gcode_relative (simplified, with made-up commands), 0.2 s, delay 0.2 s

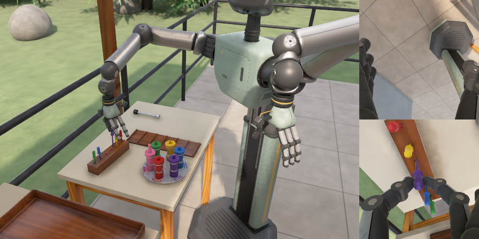R 603 -302 168, 0 -1 -100, -26 97 0, 9, tips 0 -15 145, 23 94 136, 0 11 147, -23 90 138. L 336 448 438, 0 0 -100, 0 -100 0, 126, tips 0 76 145, 23 -74 147, 0 -74 147, -23 -74 147. Base. Camera 974 967 974, -44 -74 -50, -86 50 1

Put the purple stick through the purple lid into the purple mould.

T1 G91 G1 X-32.5 Y30.2 Z16.3 A0.0 B0.0 C0.0 S0.0
T2 G91 G1 X-0.3 Y-0.2 Z0.2
